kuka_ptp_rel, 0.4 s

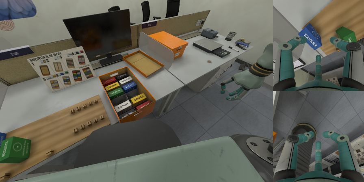R joints 56 100 -53 112 -119 112 -54, 291 -543 230, -2 1 -100, -86 -50 1, 28, tips 0 -22 147, 19 11 147, -19 11 147. L joints 97 87 -99 60 -123 108 -137, 321 732 179, 0 -1 -100, 25 -97 1, 72, tips 0 44 147, 38 -22 147, -38 -22 147. Torso joints 347. Base. Head -10 52. Camera 97 -12 624, 60 -11 -79, -17 -98 0

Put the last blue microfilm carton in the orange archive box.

R: PTP_REL {A1 0.02, A2 0.06, A3 -0.04, A4 0.03, A5 0.06, A6 -0.06, A7 0.01}
L: PTP_REL {A1 -4.74, A2 -2.36, A3 -0.41, A4 -8.37, A5 6.07, A6 -4.71, A7 -0.27}
L: GRIP(71.4)
